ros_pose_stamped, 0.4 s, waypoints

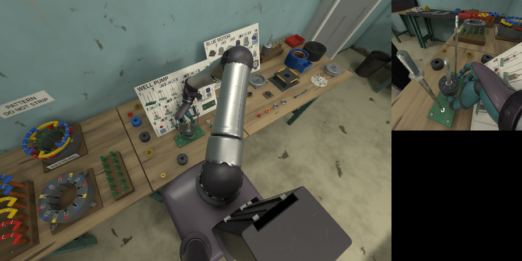R 411 -71 68, -56 -1 -83, -2 100 0, 37, tips 15 11 120, 15 82 119, 6 45 63, -10 42 56, -22 42 50. Base. Head -31 60. Camera 0 118 833, 43 -25 -87, -51 -86 0
pose: {position: {x: 0.4113, y: -0.0707, z: 0.0684}, orientation: {x: 0.008, y: -0.957, z: 0.001, w: 0.290}}
gripper: {position: 0.0372}
thumb: {thumb_x: 0.0149, thumb_y: 0.0113, thumb_z: 0.1195}
index: {index_x: 0.0153, index_y: 0.0818, index_z: 0.1188}
middle: {middle_x: 0.0065, middle_y: 0.0453, middle_z: 0.0630}
ring: {ring_x: -0.0095, ring_y: 0.0417, ring_z: 0.0561}
little: {little_x: -0.0219, little_y: 0.0417, little_z: 0.0505}
base: {forward: 0.0000, left: 0.0000, turn_left: 0.000}
head: {pan: -0.535, tilt: 1.051}

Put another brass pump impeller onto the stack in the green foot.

pose: {position: {x: 0.4145, y: -0.0705, z: 0.0694}, orientation: {x: 0.008, y: -0.957, z: 0.000, w: 0.290}}
gripper: {position: 0.0417}
thumb: {thumb_x: 0.0149, thumb_y: 0.0089, thumb_z: 0.1185}
index: {index_x: 0.0153, index_y: 0.0854, index_z: 0.1193}
middle: {middle_x: 0.0065, middle_y: 0.0437, middle_z: 0.0732}
ring: {ring_x: -0.0095, ring_y: 0.0406, ring_z: 0.0636}
little: {little_x: -0.0215, little_y: 0.0390, little_z: 0.0586}
